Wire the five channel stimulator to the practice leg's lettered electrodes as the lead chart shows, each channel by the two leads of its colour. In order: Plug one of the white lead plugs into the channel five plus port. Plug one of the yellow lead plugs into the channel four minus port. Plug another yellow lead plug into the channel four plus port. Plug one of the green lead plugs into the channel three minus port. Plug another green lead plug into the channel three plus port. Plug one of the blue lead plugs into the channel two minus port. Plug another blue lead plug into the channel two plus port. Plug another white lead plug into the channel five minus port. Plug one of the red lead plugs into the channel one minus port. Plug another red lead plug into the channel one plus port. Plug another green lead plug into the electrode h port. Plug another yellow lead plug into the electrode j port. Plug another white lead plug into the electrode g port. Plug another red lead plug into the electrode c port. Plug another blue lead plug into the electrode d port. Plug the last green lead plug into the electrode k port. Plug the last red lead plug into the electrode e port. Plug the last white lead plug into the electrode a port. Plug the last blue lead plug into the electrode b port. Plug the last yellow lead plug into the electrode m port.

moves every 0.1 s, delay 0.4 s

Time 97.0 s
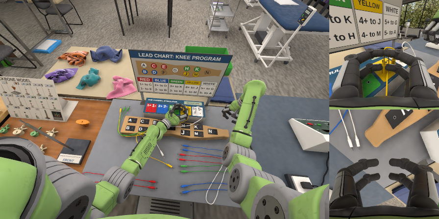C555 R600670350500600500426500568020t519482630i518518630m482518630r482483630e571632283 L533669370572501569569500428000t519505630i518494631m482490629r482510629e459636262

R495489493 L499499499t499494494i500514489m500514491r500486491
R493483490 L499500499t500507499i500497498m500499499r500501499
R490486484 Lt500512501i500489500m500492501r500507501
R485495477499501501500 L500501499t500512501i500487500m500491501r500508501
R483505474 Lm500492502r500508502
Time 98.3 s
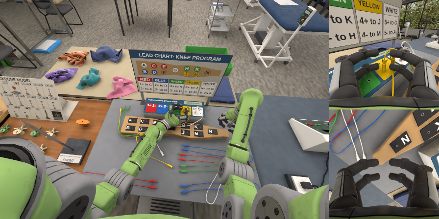C555 R591669337500600500426500568020t519482630i518518630m482518630r482483630e564633269 L532669369572500569569500428021t518518631i518482630m482482631r482520631e459638261

L473489474
L472486479
L471481488501501500500
L467480500504506504500
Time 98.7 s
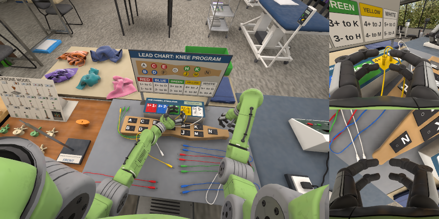C555 R591669337500600500426500568020t519482630i518518630m482518630r482483630e564632269 L524666361572501569569500428020t518518631i518482630m482482631r482519631e455637252

L460486509509514511500e507493520
L456493514512520517500e504496541
L457499516513524520500e496497554
R499500499 L460503516513525522500e487495561
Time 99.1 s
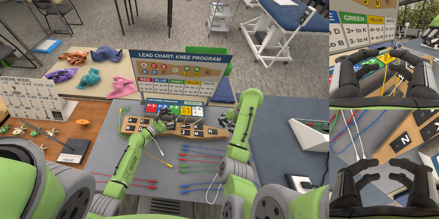C555 R591669337500600500426500568020t519482630i518518630m482518630r482483630e564632270 L512660354573501568568501427020t518517631i518482630m482482631r482518631e451634241

L463504516514525522500
L466504516514525522500
L467504515514526523500
L468504515514526523500
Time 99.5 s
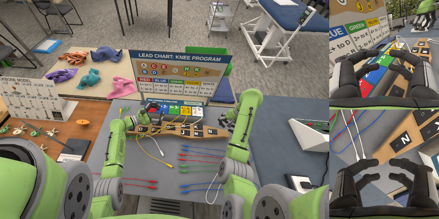C555 R591670337500600500426500568020t519482630i518518630m482518630r482483630e564633269 L495658359589511545541529413020t518517631i518482630m482482631r482518631e452632254

L470505515514525522500
L471506515514525522500
L472507515514525523500
L473507514514525523500
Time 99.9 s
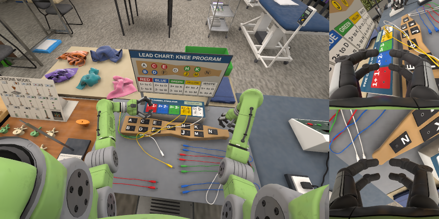C555 R591669336500600500426500568020t519482630i518518630m482518630r482483630e564633269 L481661365593533516496553415020t518517631i518482630m482482631r482518631e445627278

L474508513514525523500
L475509513514524522500
L475510514515524522500
L475511513515525523500
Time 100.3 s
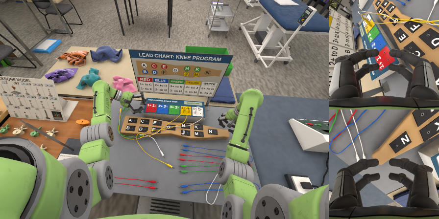C555 R591669336500600500426500568020t519482630i518518630m482518630r482483630e564633269 L468665370580560494450560438020t518517631i518482630m482482631r482518631e439617299

L474513513515525523500
L475515513515524522500
L474517513515524522500
L475519512514523521500
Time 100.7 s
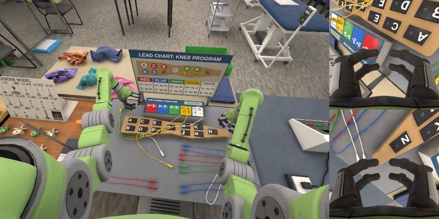C555 R591669336500600500426500568020t519482630i518518630m482518630r482483630e564633268 L457670376553583484416548474020t518517631i518482630m482482631r482518631e439611310

L476520512513521519500
L480522510510516515500
L485522507507509509500
L491517504504504504500
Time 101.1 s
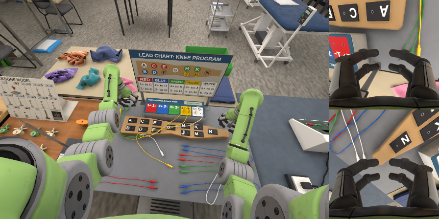C555 R591669336500600500426500568020t519482630i518518630m482518630r482483630e564633268 L444678382520597489403521515020t518517631i518482630m482482631r482518631e443614312

L496508501503501502500
hold
L501500499
hold
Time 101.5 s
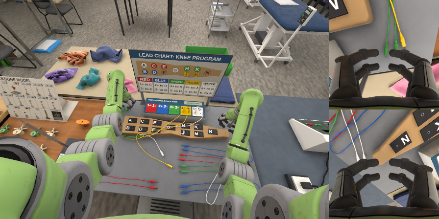C555 R591670336500600500426500568020t519482630i518518630m482518630r482483630e564633268 L436687387501600498406502535020t518517631i518482630m482482631r482518631e445618311

hold
hold
hold
R501500499
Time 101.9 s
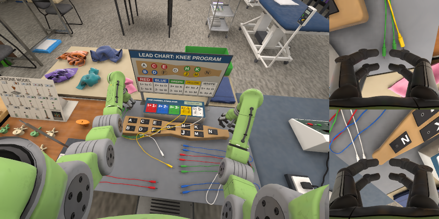C555 R591669336500600500426500568020t519482630i518518630m482518630r482483630e564633269 L435688387500600500407500536020t518517631i518482630m482482631r482518631e445619310

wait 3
R504492506 L503488495
R510486514 L507476490
R521485521 L517468480
R529490520 L526467471499499500500
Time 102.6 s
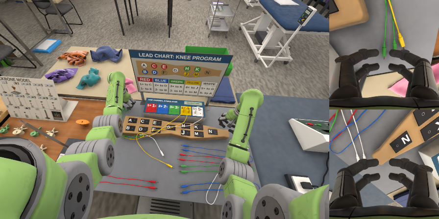C555 R591670336500600500426500568020t519482630i518518630m482518630r482483630e564633268 L435688387500600500406500535020t518517631i518482630m482482631r482518631e445619310

R528500503 L531471465
R520510482 L530476465
R507513473 L525485469
R498508476 L519493477499499499500
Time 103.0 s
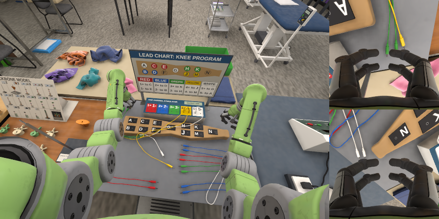C555 R596666342500600499426500568020t519482630i518518630m482518630r482483630e568629275 L439680383500600501406499535020t518517631i518482630m482482631r482518631e447622305

R496504486 L510498487
hold
hold
hold
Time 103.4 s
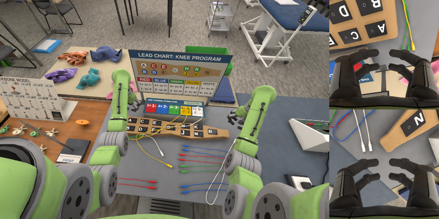C555 R604668338500600500426500568020t519482630i518518630m482518630r482483630e570630273 L450670370499600501406499534020t518517631i518482630m482482631r482518631e452627294

B500501500
L500499498 B500509500
B501523500
B501538500
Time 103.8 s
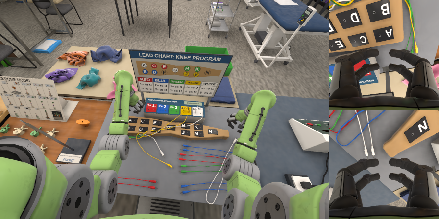C555 R603670335500600500427500568020t519482630i518518630m482518630r482483630e569632271 L453670367500600500406500534020t518517631i518482630m482482631r482518631e453627292

B501547500
B500550501
B500547501
B501536500
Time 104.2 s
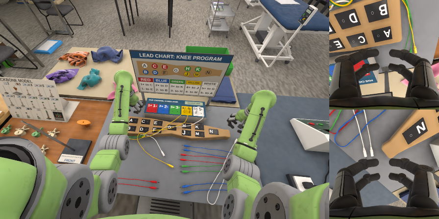C555 R602670335499600500427500568020t519482630i518518630m482518630r482483630e566632271 L452669367499600500406499534020t518517631i518482630m482482631r482518631e450627293

B501520500
hold
hold
hold
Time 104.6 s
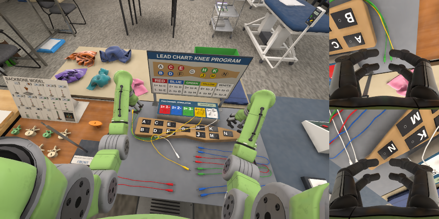C555 R604669335501600500426501568020t519482630i518518630m482518630r482483630e571632270 L454670367501600500406501533020t518517631i518482630m482482631r482518631e455627292

hold
hold
hold
hold
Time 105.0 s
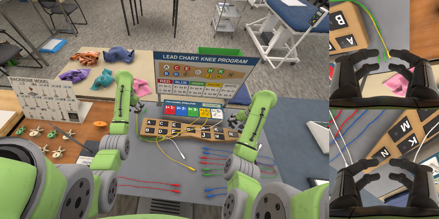C555 R604670335500600500427500568020t519482630i518518630m482518630r482483630e570632270 L454670367500600500406500534020t518517631i518482630m482482631r482518631e454627292

hold
hold
hold
L504494505
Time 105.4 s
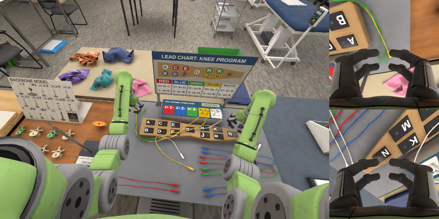C555 R603670335500600500426500568020t519482630i518518630m482518630r482483630e569632270 L453670367500600500406500534020t518517631i518482630m482482631r482518631e454627292

L508492513
L514505523
L518523529
L519534529
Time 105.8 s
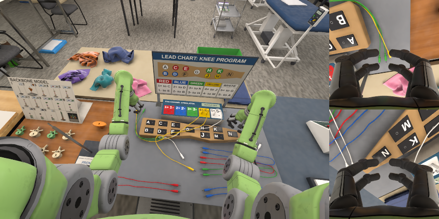C555 R603670335500600500426500568020t519482630i518518630m482518630r482483630e569632271 L453670367500600500406500534020t518517631i518482630m482482631r482518631e453627292

L516537525
L510533516
L505525508
L502514502
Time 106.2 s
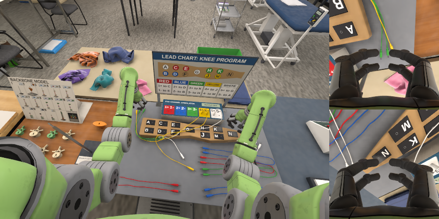C555 R603670335500600500427500568020t519482630i518518630m482518630r482483630e569632271 L459673376500600499406500533020t518517631i518482630m482482631r482518631e455624300

hold
hold
hold
L503504507
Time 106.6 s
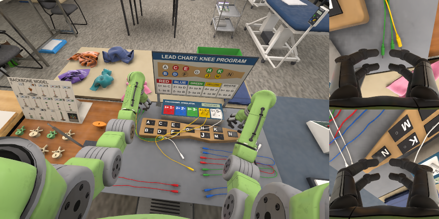C555 R603670335500600500426500568020t519482630i518518630m482518630r482483630e569632270 L463686383500600499406500534020t518517631i518482630m482482631r482518631e457622306

L506510515500499500500
L508512518500498500500
L507512516
L504512509
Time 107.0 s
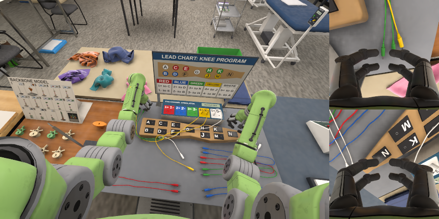C555 R603670335500600500426500568020t519482630i518518630m482518630r482483630e569632270 L464688384500600500406500534020t518517631i518482630m482482631r482518631e458623306

L501512502
L500510497
L498506495
L497503490
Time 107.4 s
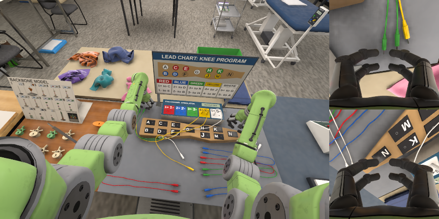C555 R603670335500600500426500568020t519482630i518518630m482518630r482483630e569632270 L466693390500600499405500532020t518517631i518482630m482482631r482518631e459614315

L495501485
L493500481
L493500479
L493500478
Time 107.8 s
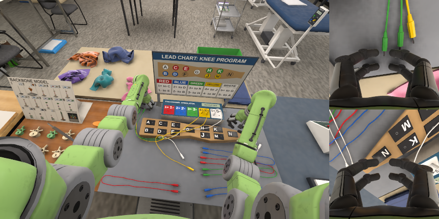C555 R603670335500600500426500568020t519482630i518518630m482518630r482483630e569632270 L467697391500600500405500532020t518517631i518482630m482482631r482518631e460613317

L493500479
L493500480
L493501481
L497501490
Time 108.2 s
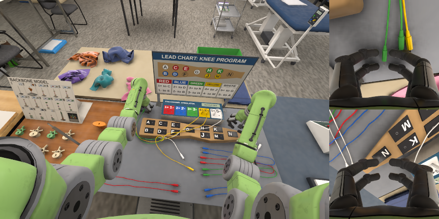C555 R603670335500600500426500568020t519482630i518518630m482518630r482483630e569632270 L465698384500600500405500532020t518517631i518482630m482482631r482518631e458622308

L500501499
L501501504t500501500
L501501503
Lt500501500
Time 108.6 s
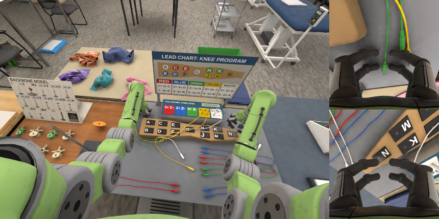C555 R603670335500600500426500568020t519482630i518518630m482518630r482483630e569632270 L462698377500600500405500532020t518517631i518482630m482482631r482518631e457629299

L500501499
hold
hold
hold
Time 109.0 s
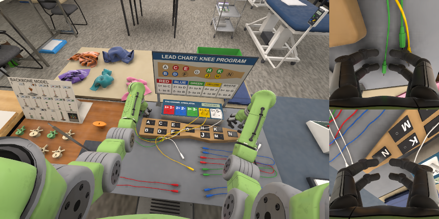C555 R603670335500600500426500568020t519482630i518518630m482518630r482483630e569632271 L462698377500600500405500532020t518518631i518482630m482482630r482518631e457628301

Lt500495500i500504500m500505500r500495500
hold
Li500504500m500505500r500495500
Lt500497500i500504500m500505500r500495500
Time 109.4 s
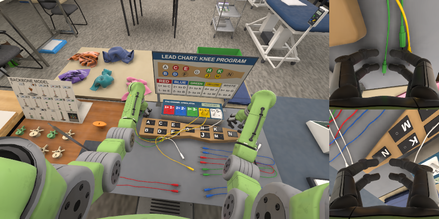C555 R603670335500600500426500568020t519482630i518518630m482518630r482483630e569632271 L462698378500600500405500532020t518518630i518482630m482482630r482518631e457628301

Lt500497500i500504500m500505500r500495500
Li500504500m500499500r500501500
Lt500497500i500504500m500499500r500501500
Lt500496501i500504501
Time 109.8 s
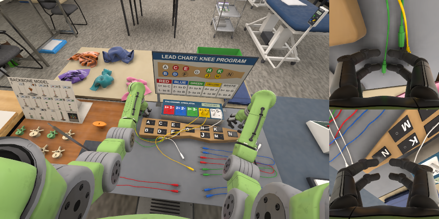C555 R603670335500600500426500568020t519482630i518518630m482518630r482483630e569632271 L462698378500600500405500532012t518513630i518485630m482487630r482513630e457628301

Lt500496500i500504500
Lt500496500i500505500
Lt500496500i500505500
Lt500496500i500505500
